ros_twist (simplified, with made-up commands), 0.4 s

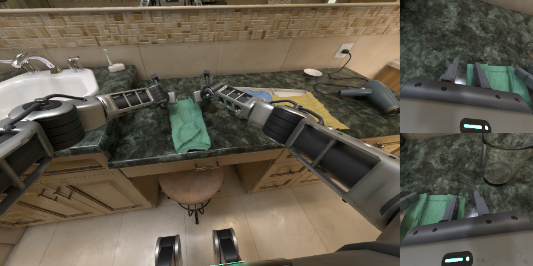R 739 -62 21, 74 26 -62, 34 -94 1, 36. L 724 97 22, 77 -2 -64, -3 -100 0, 35. Base. Head -6 48. Camera 118 -8 433, 67 -7 -74, -10 -99 0

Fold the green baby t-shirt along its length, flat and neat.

right_twist: {linear: {x: -0.003, y: 0.014, z: -0.004}, angular: {x: 0.00, y: 0.00, z: 0.00}}
right_gripper: {position: 0.036}
left_twist: {linear: {x: 0.002, y: -0.016, z: -0.005}, angular: {x: 0.00, y: 0.00, z: 0.00}}
left_gripper: {position: 0.035}
cmd_vel: {linear: {x: 0.000, y: 0.000}, angular: {z: 0.000}}
head: {pan: 0.00, tilt: 0.00}
